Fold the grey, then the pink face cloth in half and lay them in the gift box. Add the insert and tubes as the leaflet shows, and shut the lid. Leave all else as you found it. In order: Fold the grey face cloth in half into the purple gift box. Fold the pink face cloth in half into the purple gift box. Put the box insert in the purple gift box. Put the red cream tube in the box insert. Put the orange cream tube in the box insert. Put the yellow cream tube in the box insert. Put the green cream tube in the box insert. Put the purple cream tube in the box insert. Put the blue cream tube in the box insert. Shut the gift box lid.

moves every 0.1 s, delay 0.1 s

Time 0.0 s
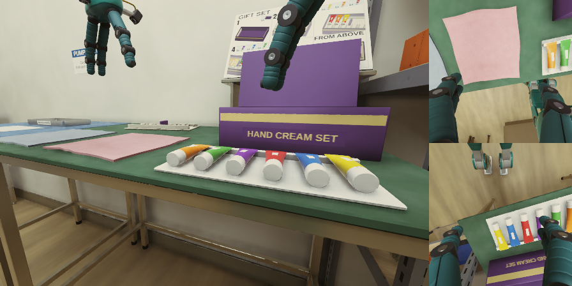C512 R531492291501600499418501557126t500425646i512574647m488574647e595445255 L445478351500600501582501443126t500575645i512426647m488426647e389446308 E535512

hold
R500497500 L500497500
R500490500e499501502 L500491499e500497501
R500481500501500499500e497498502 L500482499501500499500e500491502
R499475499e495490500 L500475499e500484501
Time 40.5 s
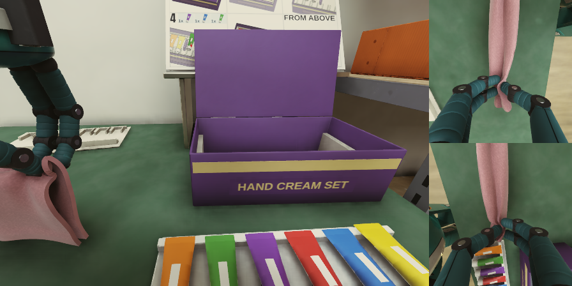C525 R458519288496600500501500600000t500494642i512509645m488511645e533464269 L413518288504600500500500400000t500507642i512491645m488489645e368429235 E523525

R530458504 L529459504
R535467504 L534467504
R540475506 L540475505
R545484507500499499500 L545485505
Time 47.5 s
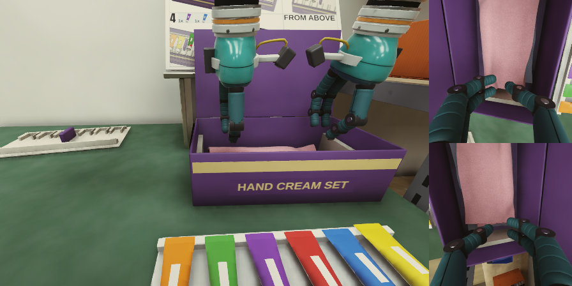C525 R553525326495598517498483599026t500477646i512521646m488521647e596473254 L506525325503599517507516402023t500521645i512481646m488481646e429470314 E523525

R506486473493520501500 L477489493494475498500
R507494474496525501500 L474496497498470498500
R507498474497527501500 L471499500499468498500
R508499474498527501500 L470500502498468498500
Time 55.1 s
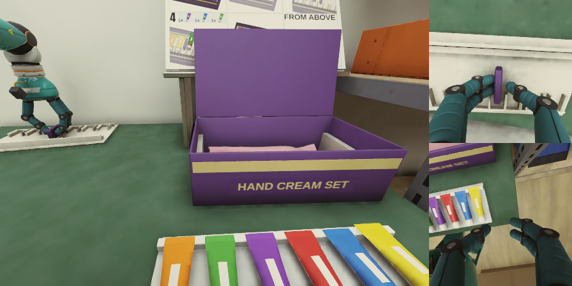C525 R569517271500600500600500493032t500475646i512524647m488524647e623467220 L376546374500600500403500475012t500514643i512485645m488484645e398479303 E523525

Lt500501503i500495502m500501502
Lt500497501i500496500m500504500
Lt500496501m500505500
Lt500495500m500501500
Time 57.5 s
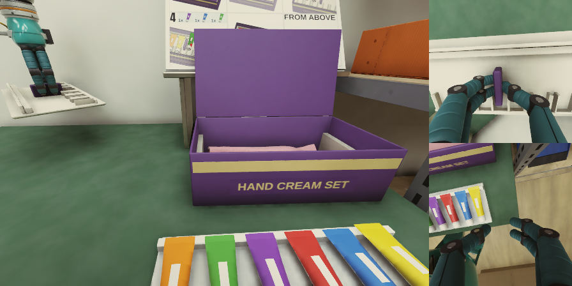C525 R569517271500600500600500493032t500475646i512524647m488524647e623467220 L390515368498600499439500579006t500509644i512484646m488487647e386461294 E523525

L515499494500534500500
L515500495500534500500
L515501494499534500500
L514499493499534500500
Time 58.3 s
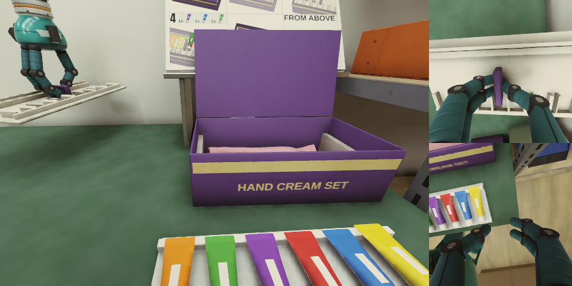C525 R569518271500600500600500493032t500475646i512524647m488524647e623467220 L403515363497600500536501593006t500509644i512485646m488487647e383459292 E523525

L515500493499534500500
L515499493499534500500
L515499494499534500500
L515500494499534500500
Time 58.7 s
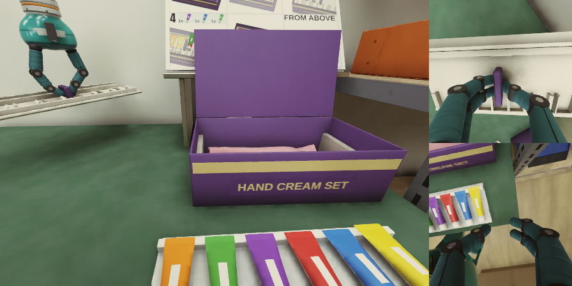C525 R569518271500600500600500493032t500475646i512524647m488524647e623467220 L409515360496600500577503563006t500509644i512485646m488487647e383459292 E523525

L514500493499534500500
L512499493499532500500
L507499495499520500500
Lt500478488m500524488
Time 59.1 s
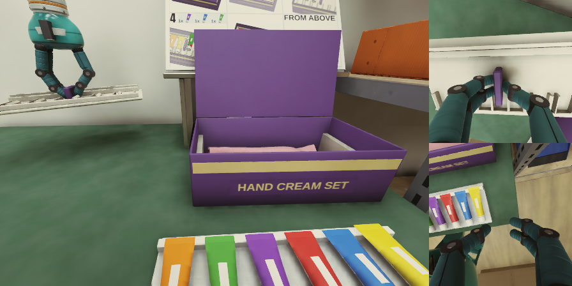C525 R569518271500600500600500493032t500475646i512524647m488524647e623467220 L414515358496600500597504526006t500509644i512485646m488487647e383460292 E523525

L501500500
hold
L501500499500502500500
L505499493500512500500
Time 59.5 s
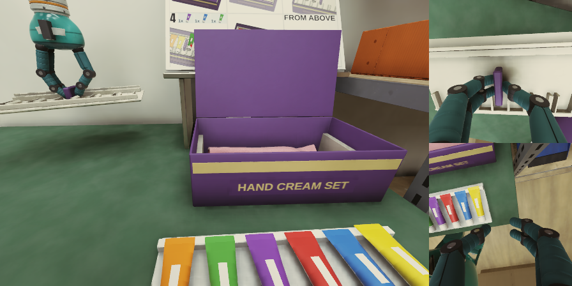C525 R569518271500600500600500493032t500475646i512524647m488524647e623467220 L415516357496600499597504524006t500509645i512485645m488487647e383460292 E523525

L510499485500520500500
L512499470499515500500
L511500455499506500500
L509500447
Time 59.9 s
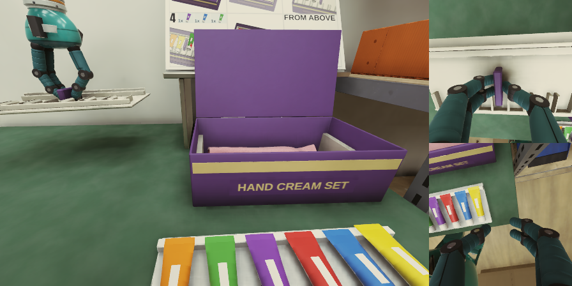C525 R569518271500600500600500493032t500475646i512524647m488524647e623467220 L420515345495600500600505504006t500509645i512485645m488487647e378456286 E523525

L509499447
L513499453
L520500459
L531500472
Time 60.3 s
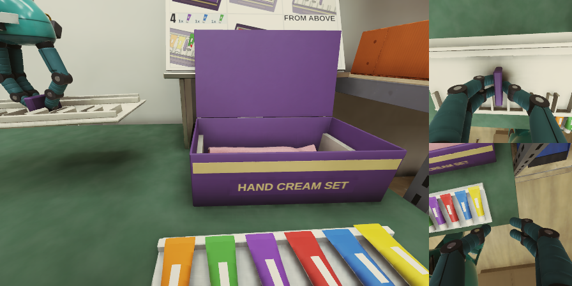C525 R569518271500600500600500493032t500475646i512524647m488524647e623467220 L426516325495600500600505504006t500509645i512485645m488487647e373451277 E523525

L541499485e514508522
L548499494e523513533
L553499498e530515538
L554499499
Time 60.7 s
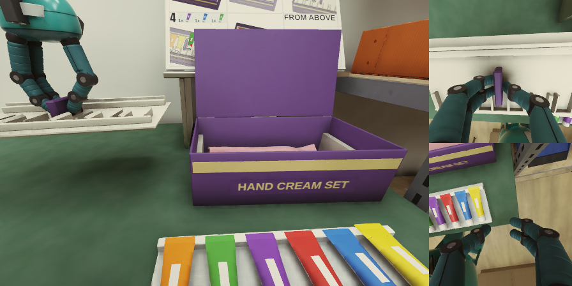C525 R569517271500600500600500493032t500475646i512524647m488524647e623467220 L446515321496600500600504504006t500509645i512485645m488487647e382455290 E523525

L553499499
L553500499
L554500499
L554499499
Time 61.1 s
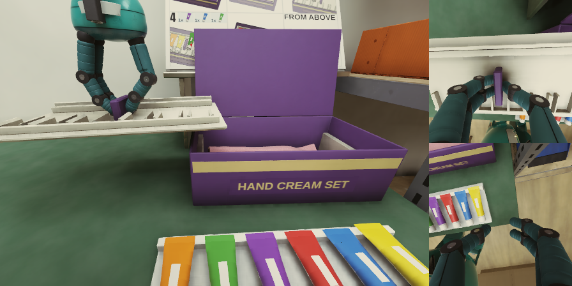C525 R569517271500600500600500493032t500475646i512524647m488524647e623467220 L469515321496600499600504504006t500509645i512485645m488487647e400462304 E523525

L554499499
L553500498
L553500498501500500500
L553500499
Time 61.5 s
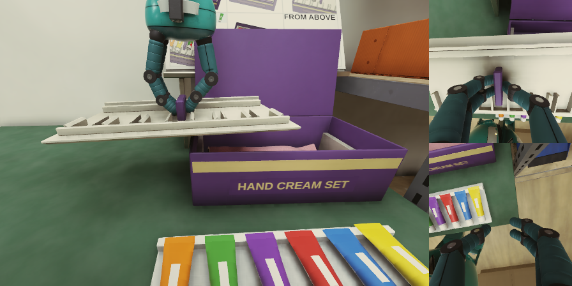C525 R569517271500600500600500493032t500475646i512524647m488524647e623467220 L493515321496600500600504505006t500509645i512485645m488487647e422465313 E523525

L553500499
L553500499
L553500499
L553500499
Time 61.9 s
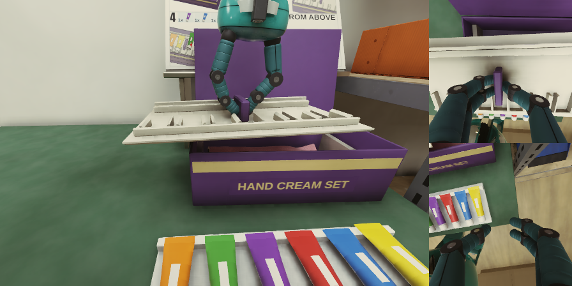C525 R569517271500600500600500493032t500475646i512524647m488524647e623467220 L515515321495600499600505505006t500509645i512485645m488487647e445466314 E523525

L549500499
L532503499
L513505499t500479488m500524487
L503504500
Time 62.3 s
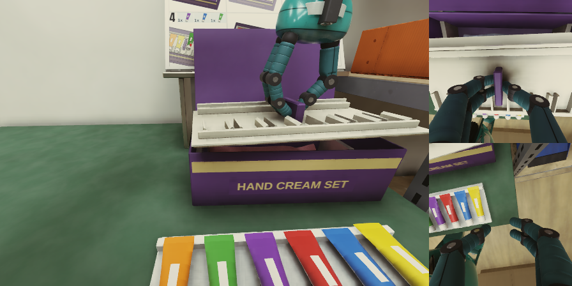C525 R569517271500600500600500493032t500475646i512524647m488524647e623467220 L530516321495600499600505505006t500509645i512485645m488487647e459466312 E523525

L501503500
hold
hold
hold
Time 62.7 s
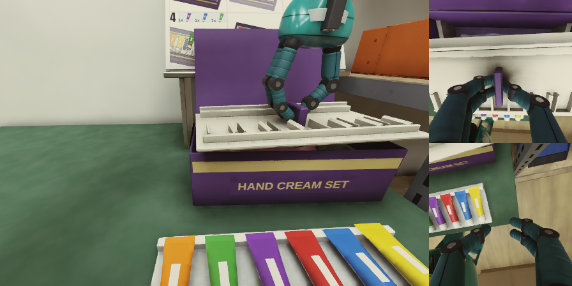C525 R569517271500600500600500493032t500475646i512524647m488524647e623467220 L530517321496600500600504505006t500509645i512485645m488488646e460466312 E523525

hold
L499504513501504500500
L498508524502507501500
L498511523502506501500
L499513516501504500500
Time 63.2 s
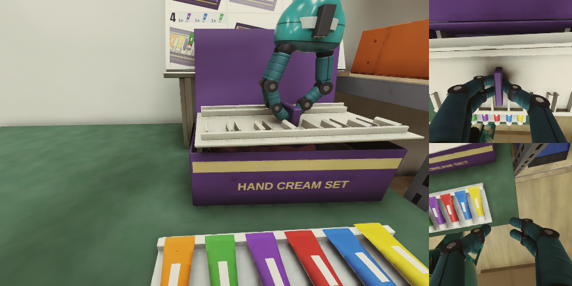C525 R569517271500600500600500493032t500475646i512524647m488524647e623467220 L530520327495600502600505498006t500510645i512485645m488488646e460467312 E523525

L499515508
L500518502
L500520500
L500521500
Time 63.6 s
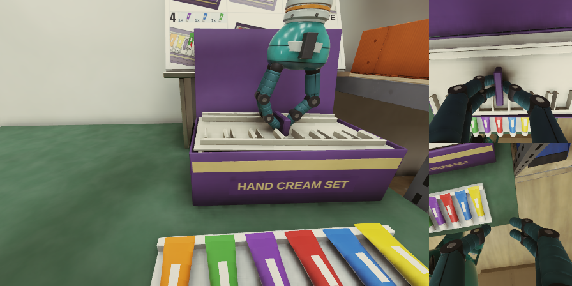C525 R569517271500600500600500493032t500475646i512524647m488524647e623467220 L529527330495600502600505496006t500510645i512486645m488488646e460471312 E523525

L500517500
L500511500
L500505500
L500502500
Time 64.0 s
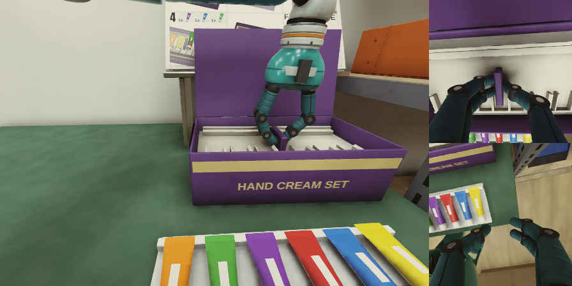C525 R569517271500600500600500493032t500475646i512524647m488524647e623467220 L529533331495600502600505496006t500510645i512486645m488488646e460474312 E523525

hold
hold
R510508486499500497500 Lt500483492i500514494m500518492
R518515474499500494500 Lt500494498i500505499m500506498
R513511480 Lt500501500i500499500m500499500
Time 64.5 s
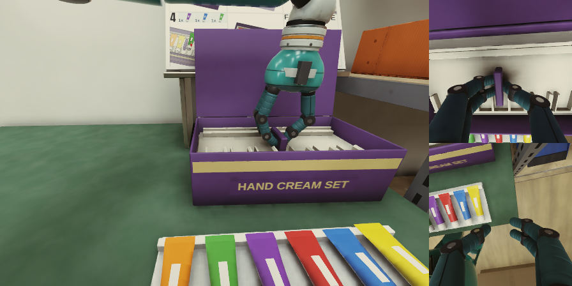C525 R572520267503600499600497493032t500475646i512524647m488524647e625467215 L529533330496600502600504496006t500510645i512485645m488488646e460474312 E523525

R505504493500500498500 L500501500t500502500i500498500m500498500
Lt500503500i500497500m500497500
L500499500t500504500i500496500m500496500
L500490500t500510500i500493501m500494500
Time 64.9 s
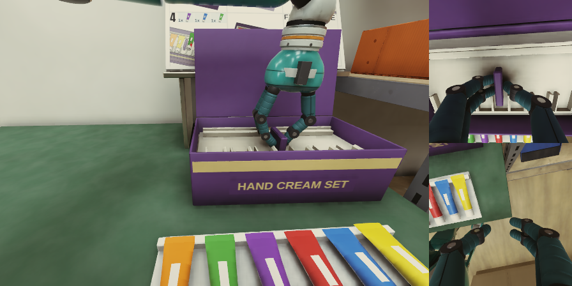C525 R575521264506600499600494493032t500475646i512524647m488524647e625467213 L529533331495600502600505496012t500513645i512483645m488485646e460474312 E523525

L500480499i500496501
L498470499t500506500i500499501
L493465499t500505500i500498500m500495500
L480474496
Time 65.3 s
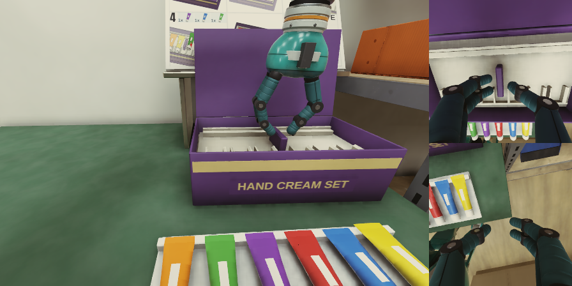C525 R574521264506600499600494493032t500475646i512524647m488524647e625467213 L529523330496600502600505496026t500522645i512478647m488480646e459468312 E523525

L467486492499500499500i500498500
L458496490
L454498490499500498500
L453499489498500498500
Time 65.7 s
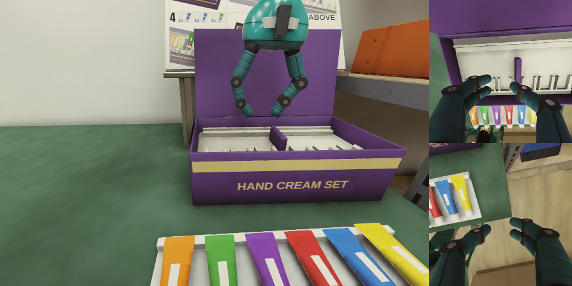C525 R574521264506600499600494493032t500475646i512524647m488524647e625467213 L514518326497600502600503496031t500525645i512476646m488476646e440466315 E523525

L453499489498500499500
L456499489498500499500
L459500490e457495492
L468500492
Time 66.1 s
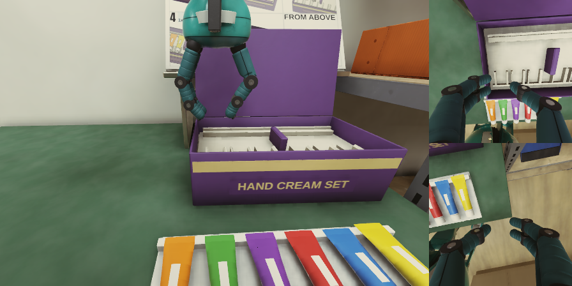C525 R574521264506600499600494493032t500475646i512524647m488524647e625467213 L495517321500600501600500496032t500525645i512476646m488476646e420466312 E523525

L478500494499500500500
L489501497
hold
hold
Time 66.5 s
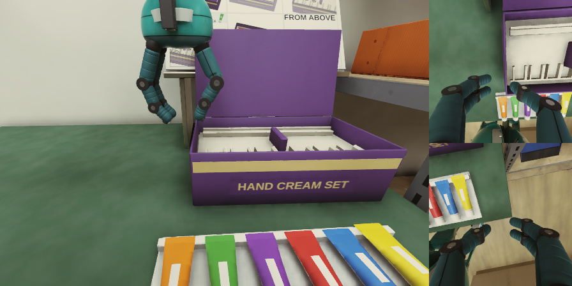C525 R574522264506600499600494493032t500475646i512524647m488524647e625467213 L487517319500600500600500496032t500525645i512476646m488476646e413465310 E523525

hold
B499502501
B496507504
B492513508
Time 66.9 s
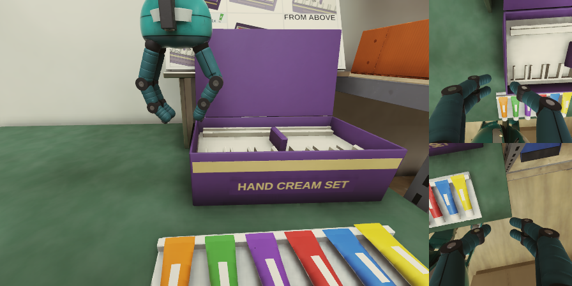C525 R574522264506600499600494493032t500475646i512524647m488524647e624467214 L487517319500600500600500496032t500525645i512476646m488476646e412465310 E523525

B487520512
B484526515
B481530518
B479532520
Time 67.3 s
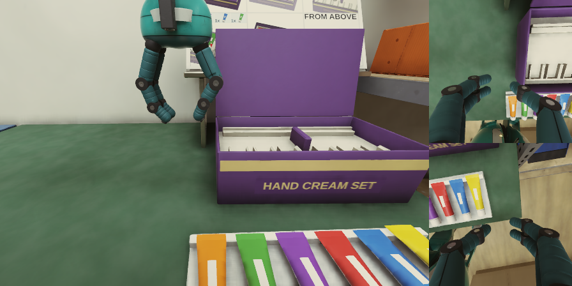C525 R574522264506600499600494493032t500475646i512524647m488524647e623467214 L487517319500600500600500496032t500525645i512476646m488476646e410465310 E523525

B479533520
B480533520
B481531519
B483527516
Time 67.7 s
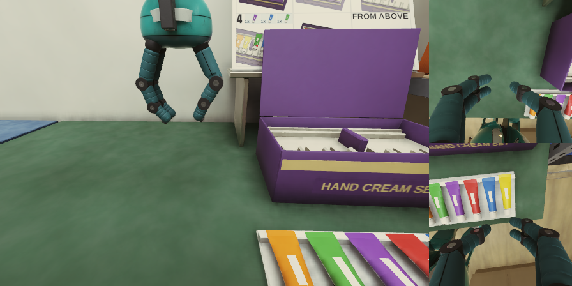C525 R574522264506600499600494493032t500475646i512524647m488524647e623467214 L487517319500600500600500496032t500525645i512476646m488476646e411465310 E523525

B486522513
B490516510
B494509506
hold
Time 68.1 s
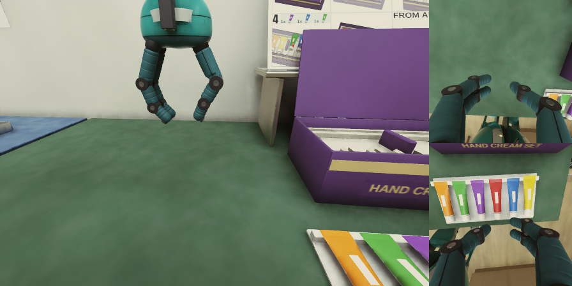C525 R575521264506600499600494493032t500475646i512524647m488524647e625467214 L487517319500600500600500496032t500525645i512476646m488476646e413465310 E523525

hold
hold
hold
hold
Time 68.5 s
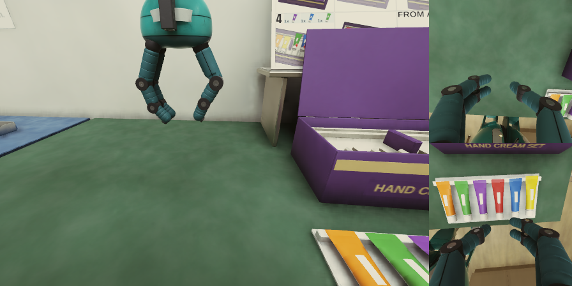C525 R574522264506600499600494493032t500475646i512524647m488524647e625467213 L487517319500600500600500496032t500525645i512476646m488476646e413465310 E523525

hold
hold
hold
E495500
E475500
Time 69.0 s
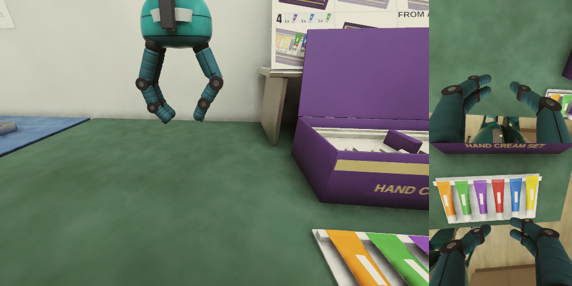C525 R574522264506600499600494493032t500475646i512524647m488524647e625467213 L487517319500600500600500496032t500525645i512476646m488476646e413465310 E523525

E444500
E410500
E385500
E373500
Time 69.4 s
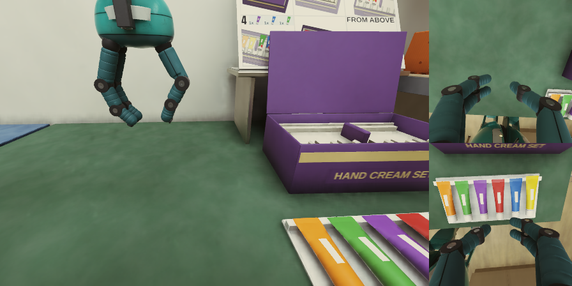C525 R563522281506600501598494518032t500475646i512524647m488524647e625467245 L464517313500600500598500521032t500525645i512476646m488476646e396465286 E508525

E377500
E398500
E432500
hold
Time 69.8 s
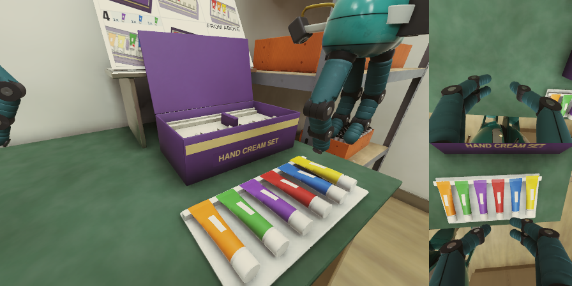C525 R530522305505600504577494563032t500475646i512524647m488524647e602467303 L428517285500600500576500565032t500525645i512476646m488476646e381465229 E480525

hold
hold
hold
hold
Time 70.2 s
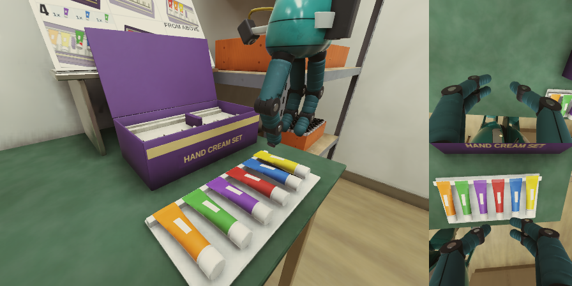C525 R524522307504600504572494569032t500475646i512524647m488524647e595467311 L424517279500600500570500571032t500525645i512476646m488476646e381465219 E475525

hold
R500517500
R500533500
R501539500
R501534501
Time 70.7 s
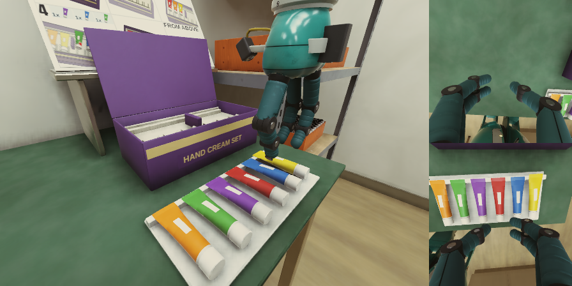C525 R524531307505600504572494569032t500475646i512524647m488524647e596473311 L424518279500600500570500571032t500525645i512476646m488476646e381465219 E475525

R501523500
R500511500
hold
hold
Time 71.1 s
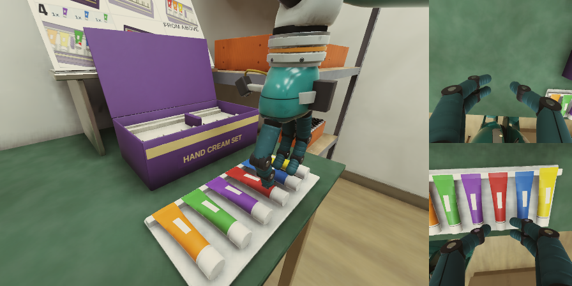C525 R524539307505600504572494569032t500475646i512524647m488524647e596476311 L424517279500600500570500571032t500525645i512476646m488476646e381465219 E475525

hold
R504503498
R506506497
R505510497
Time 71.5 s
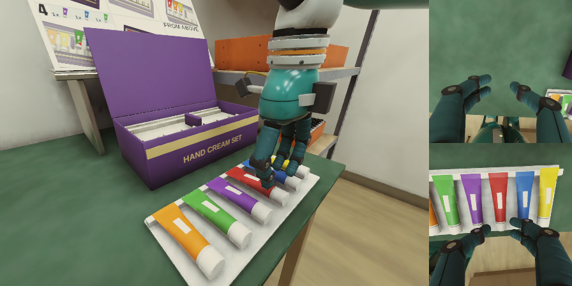C525 R525540307504600504572494569032t500475646i512524647m488524647e597477310 L424517279500600500570500571032t500525645i512476646m488476646e381465219 E475525

R502514499
R500516500
R499516500t500505499i500496500m500496500
R500511500t500506499i500495500m500495500
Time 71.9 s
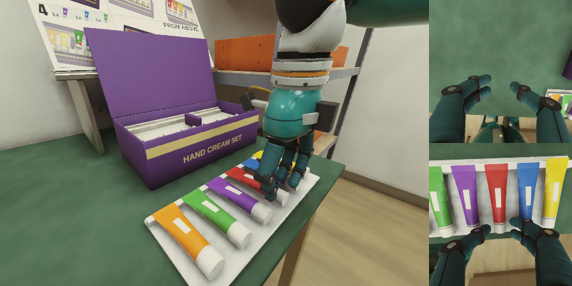C525 R526546307504600504572494569032t500475646i512524647m488524647e597480310 L424517279500600500570500571032t500525645i512476646m488476646e381465219 E475525

R500505500t500506500
R500501500t500505500i500495500m500495500
R500501500t500504500i500495500m500495500
Rt500501500i500499500m500499500
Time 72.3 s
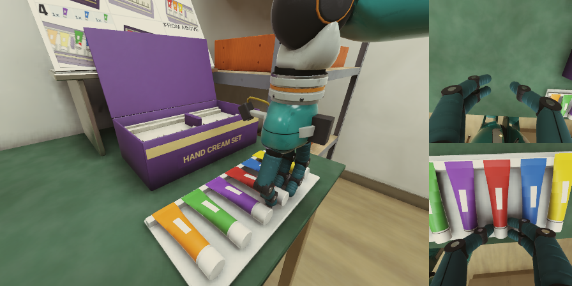C525 R526548307504600504572494569021t500481646i512519647m488519647e597481310 L424517279500600500570500571032t500525645i512476646m488476646e381465219 E475525

Rt500509497i500494498m500494498
R500499500t500517493i500488495m500488495
R500489500t500522490i500484493m500484493
R500475500
R500460500i500483494m500484494
R498453500
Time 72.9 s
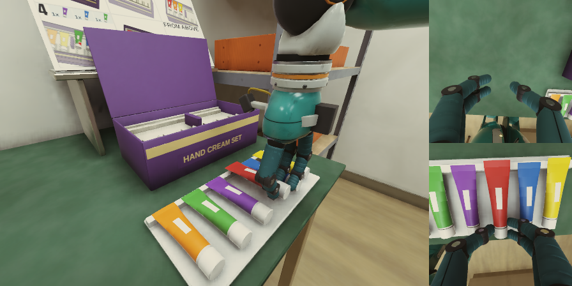C525 R526541306504600504572494569018t500483645i512518646m488518646e598476310 L424517279500600500570500571032t500525645i512476646m488476646e381465219 E475525

R491456503500499501500e493476504
R483464507499500501500
R471477513498500502500
R460489517497501503500
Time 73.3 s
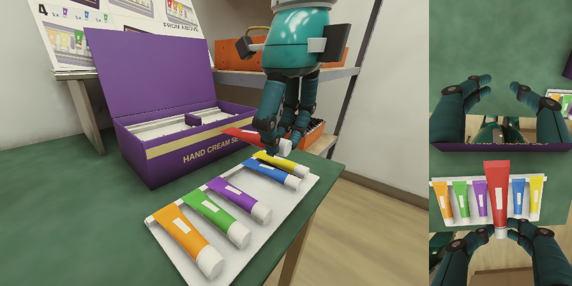C525 R521523309503600504572495569018t500483645i512517646m488517646e591469313 L424517279500600500570500571032t500525645i512476646m488476646e381465219 E475525

R453496519496501503500
R451499520496501504500
R450500520497500504500
R451500520497500504500
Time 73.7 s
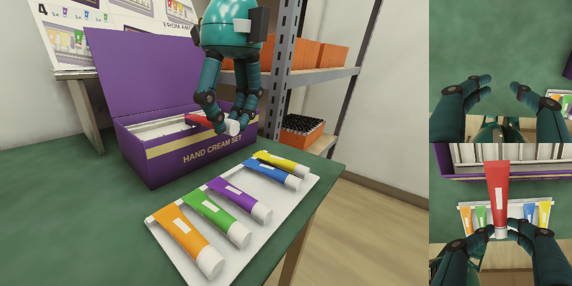C525 R500522317498600497573503569018t500483645i512517646m488517646e573472317 L424517279500600500570500571032t500525645i512476646m488476646e381465219 E475525

R450499521497501505500
R451500521498501505500
R455502519498501504500
R461503517498501503500
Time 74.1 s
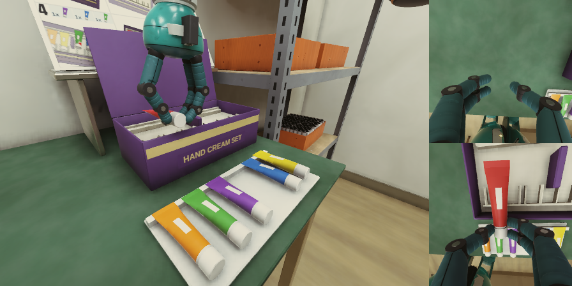C525 R479522325492599492573511568018t500483645i512517646m488517646e554474318 L424517279500600500570500571032t500525645i512476646m488476646e381465219 E475525

R476505510
R491506504
R499506502501500501500
R500504501
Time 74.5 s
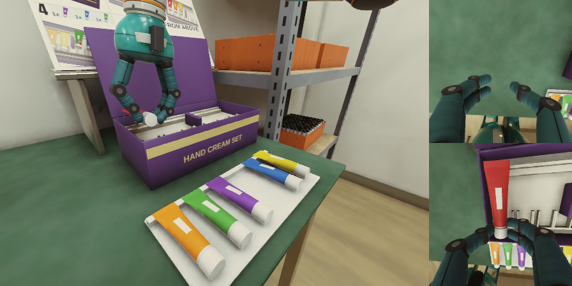C525 R470524328491599490573513567018t500483645i512517646m488517646e548475317 L424517279500600500570500571032t500525645i512476646m488476646e381465219 E475525

hold
hold
hold
hold
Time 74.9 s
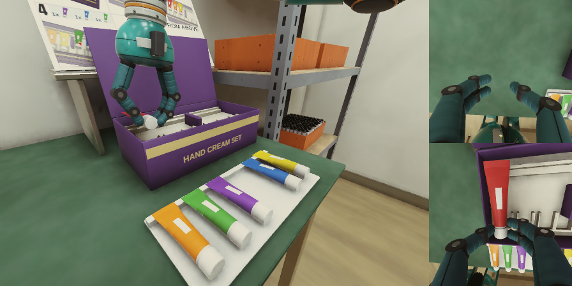C525 R470525329490599491573514567018t500483645i512517646m488517646e548475317 L424517279500600500570500571032t500525645i512476646m488476646e381465219 E475525

R504499499500501501500
R507500499
R505506500
R501512500500500501500e504503500
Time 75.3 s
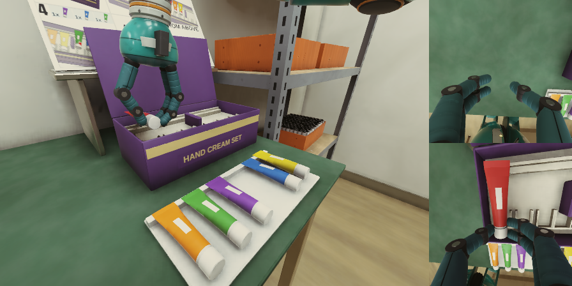C525 R472525328489599491573514566018t500483645i512517646m488517646e550476317 L424517279500600500570500571032t500525645i512476646m488476646e381465219 E475525

R500515500
R500513500t500516493i500487495m500488496
R500509499t500505498i500496499m500496499
R500503500t500499500i500501500m500501500
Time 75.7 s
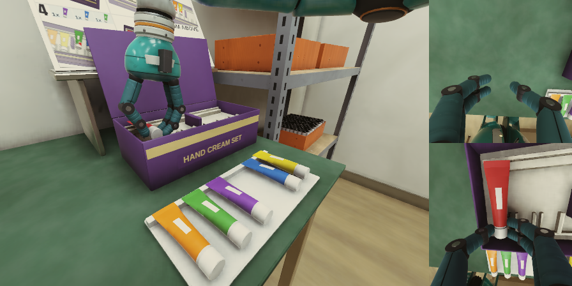C525 R472531328488599491573515566018t500482645i512518647m488518646e551478317 L424518279500600500570500571032t500525645i512476646m488476646e381465219 E475525

Rt500498500i500502500m500502500
Rt500498500i500502500m500502500
hold
Rt500498500
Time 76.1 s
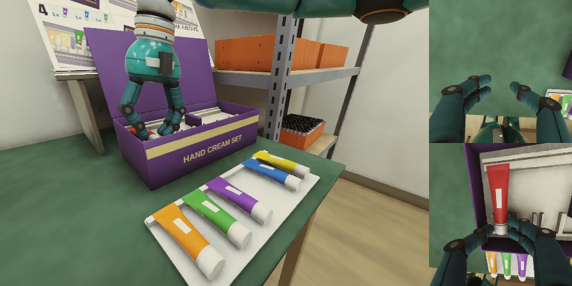C525 R472531328488599491573515566023t500479645i512520647m488520647e551478317 L424517279500600500570500571032t500525645i512476646m488476646e381465219 E475525

R500499500i500501500
R500492500
R500485499500499500500t500496500i500504500m500504500
R503481494501492500500
R506483490502483500500
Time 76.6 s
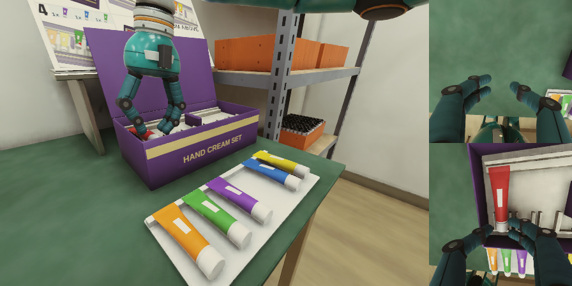C525 R472527328488599491572515568028t500477645i512522647m488522647e551476317 L424517279500600500570500571032t500525645i512476646m488476646e381465219 E475525

R508489486503476501500t500499500
R510496483503471502500
R510500481503469502500
R510501482503469501500
